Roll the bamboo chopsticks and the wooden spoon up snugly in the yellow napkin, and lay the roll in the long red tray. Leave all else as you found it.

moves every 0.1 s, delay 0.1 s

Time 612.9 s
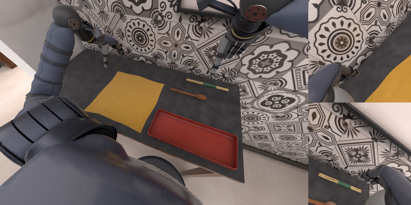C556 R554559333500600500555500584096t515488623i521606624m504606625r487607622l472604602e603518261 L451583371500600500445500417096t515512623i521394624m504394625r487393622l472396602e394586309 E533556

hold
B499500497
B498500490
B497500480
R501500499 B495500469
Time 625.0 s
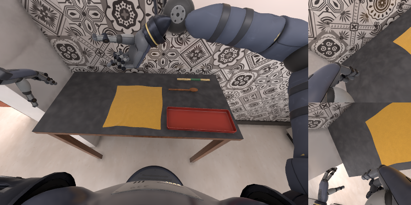C553 R462541330403491476484595529072t515488623i515606624m506544574r490540566l479539559e587531308 L387584327500600500495500400096t515512623i521394624m504394625r487393622l472396602e370587245 E503553

R512461537446526535500e516518496
R523467548444526535500e514517496
R533478556443525536500e515518495
R541492560442526536500
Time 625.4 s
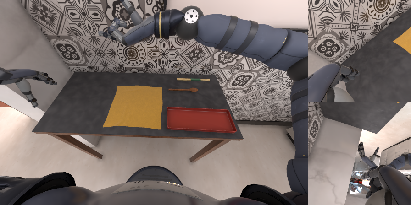C553 R472522354429449550431563466072t515488623i515606624m506544574r490540566l479539559e595539306 L387584327500600500495500400096t515512623i521394624m504394625r487393622l472396602e370587245 E503553

R549507560443526536500
R555521556444526536500
R558534551445527536500e514515492
R559545542448528535500e513513492
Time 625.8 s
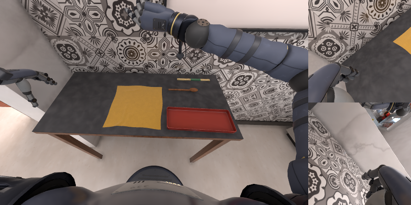C553 R497532381479492597403487478072t515488623i515606624m506544574r490540566l479539559e601545303 L387583327500600500495500400096t515512623i521394624m504394625r487393622l472396602e370587245 E503553

R558554531451528534500e512514493
R556558519454529532500e512512492
R552562508457529529500e509511493
R548561499460529526500e510511492
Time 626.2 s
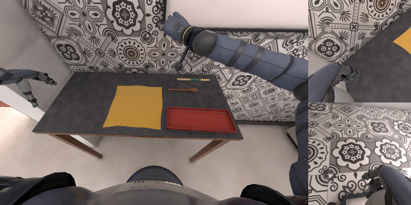C553 R522560390507557582425449542072t515488623i515606624m506544574r490540566l479539559e606551299 L387584327500600500495500400096t515512623i521394624m504394625r487393622l472396602e370587245 E503553

R543558490463529523500e508509493
R537554483466528520500e508508493
R532547479470526517500e508505493
R527541477474524514500e505505495
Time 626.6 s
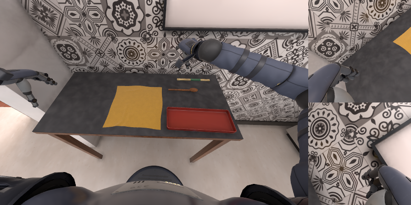C553 R537583383509589544462462585072t515488623i515606624m506544574r490540566l479539559e609554297 L387584327500600500495500400096t515512623i521394624m504394625r487393622l472396602e370587245 E503553

R522534477477521510500e504505496
R518528478481518508500e504503496
R514521481484515506500
R510515484488511504500
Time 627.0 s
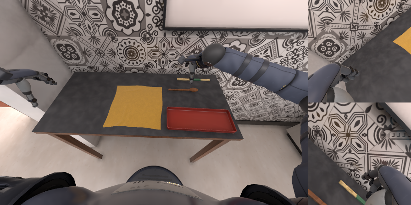C553 R546597372503599511495489599072t515488623i515606624m506544574r490540566l479539559e612556294 L387584327500600500495500400096t515512623i521394624m504394625r487393622l472396602e370587245 E503553

R507510489492508502500
R504505494495505501500
R502502498
hold
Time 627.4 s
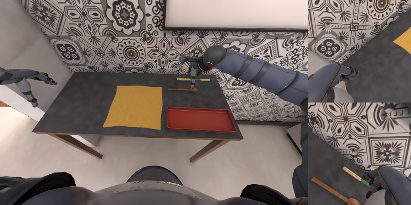C553 R549601367500600500506500600072t515488623i515606624m506544574r490540566l479539559e612557293 L387584327500600500495500400096t515512623i521394624m504394625r487393622l472396602e370587245 E503553

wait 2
R500501501t500508502i500492502
R500502501t500512501i500489501
R500504502t500511501i500488501
R500506503t500509499i500488494
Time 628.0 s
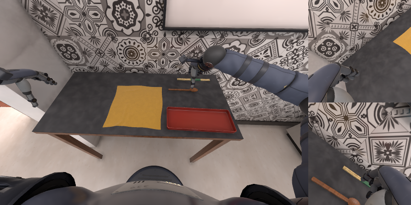C553 R549602367500600500506500600061t515495625i515598626m506544574r490540566l479539559e612557293 L387584327500600500495500400096t515512623i521394624m504394625r487393622l472396602e370587245 E503553

R500508504t500509493i500487487
R500508504t500512486i501488483
R500508504t501511484i501490488
R500508504t501511488i501490495
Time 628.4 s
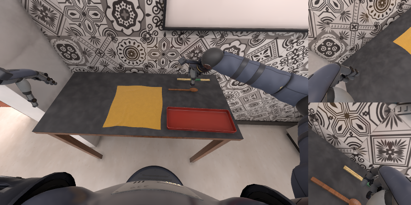C553 R549605369500600500506500600038t515509618i516580613m506544574r490540566l479539559e612559294 L387584327500600500495500400096t515512623i521394624m504394625r487393622l472396602e370587245 E503553

R500508504t501512494i501490499
R500508505t501510498i501495500
R500508505t500503500i500497500
R500508504
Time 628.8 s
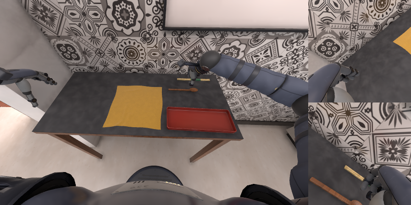C553 R549609371500600500506500600017t517524607i517569608m506544574r490540566l479539559e610561295 L387584327500600500495500400096t515512623i521394624m504394625r487393622l472396602e370587245 E503553

R501508504t500499500
R501508504t500503500
R500508504t500502499i501496499r500500499
R500508504t500502500i500499500r500501500
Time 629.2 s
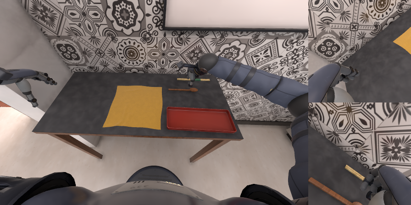C553 R549612373500600500506500600016t517525607i517568608m506544574r490540566l479539559e609563295 L387584327500600500495500400096t515512623i521394624m504394625r487393622l472396602e370587245 E503553

R500508504t500503499i500496499r500500499
R500508504t501501500i500502500r500501500
R500508504r499500500
R501508504t500499500r500500501
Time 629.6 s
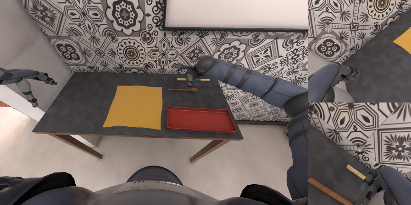C553 R549616375500600500506500600013t517527606i517566607m506544574r490540566l479539559e608564296 L387584327500600500495500400096t515512623i521394624m504394625r487393622l472396602e370587245 E503553

R501507504500499500500
R500506504e498499502
R500505503
R500503502
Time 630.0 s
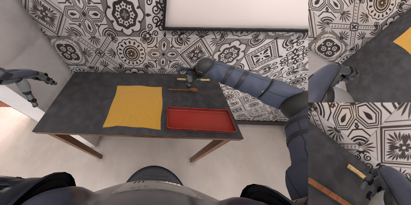C553 R549619377500600500505500600015t517526606i518568608m506544574r490540567l479539559e607565297 L387584327500600500495500400096t515512623i521394624m504394625r487393622l472396602e370587245 E503553

hold
Rr500500499
hold
hold
R500505500
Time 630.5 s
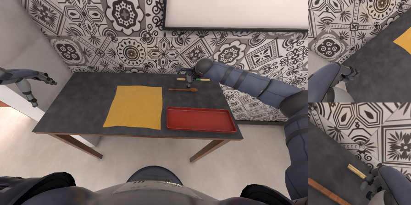C553 R549620377500600500505500600015t517526606i518568608m506544574r490540566l479539559e607565297 L387584327500600500495500400096t515512623i521394624m504394625r487393622l472396602e370587245 E503553

R500511500
R500518499
R500523499
R499524500
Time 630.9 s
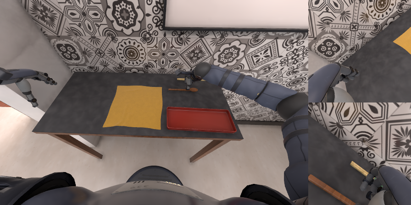C553 R549626377500600500505500600015t517526606i518568608m506544574r490540566l479539559e606567296 L387584327500600500495500400096t515512623i521394624m504394625r487393622l472396602e370587245 E503553

R499522500
R500517500
R500512500
R500507500
